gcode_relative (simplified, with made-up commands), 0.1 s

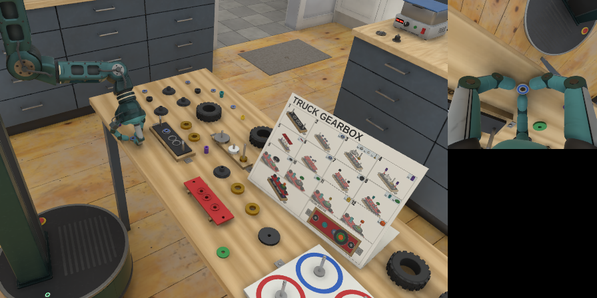R 328 -74 -2, 0 0 -100, -24 97 0, 27, tips 0 -22 136, 19 11 136, -19 11 136. Base. Camera 144 -1164 836, 34 70 -63, 91 -40 5

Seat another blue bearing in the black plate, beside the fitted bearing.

G91 G1 X0.1 Y0.0 Z1.1 A0.0 B0.0 C0.0 S18.6
M100 (thumb) 0.0 1.0 0.0
M100 (index) -1.0 -0.5 0.0
M100 (middle) 1.0 -0.5 0.0
